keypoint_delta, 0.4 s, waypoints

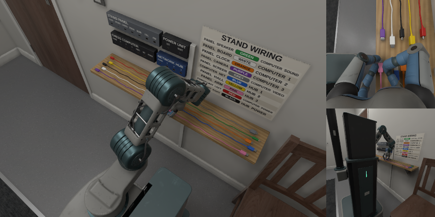R 15 898 695, -43 85 30, 90 37 23, 15, tips 0 -13 158, 21 0 125, 0 20 157, -21 0 157. Base. Camera 1693, 0 80 61, 100 0 0

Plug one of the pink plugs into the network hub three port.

R500498501512505503485494496t500500500i500500500m500492496r500501501 B500500500
